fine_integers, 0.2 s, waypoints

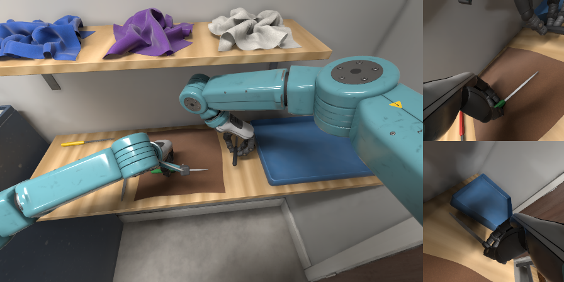R 525 -127 49, 0 0 -100, -25 -97 0, 7, tips 15 33 125, 21 55 126, 4 56 125. L 501 80 18, 0 0 -100, -100 8 0, 14, tips 15 -31 125, 20 -60 126, 3 -60 125. Base. Camera 167 -9 490, 67 -8 -74, -12 -99 0
52523,-12750,4932,31134,-3874,5,711,1506,3347,12459,2090,5544,12555,372,5571,12534,50149,7964,1824,21312,-23075,-13,1403,1479,-3134,12497,2039,-6032,12581,344,-6042,12523,0,0,0

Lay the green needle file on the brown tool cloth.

52480,-12754,4859,31133,-3873,5,0,1620,5041,11871,2029,4453,12068,415,4997,12264,50150,7964,1826,21291,-23092,54,2947,1485,-2460,12496,2040,-6841,12582,344,-6891,12525,-24,-56,1
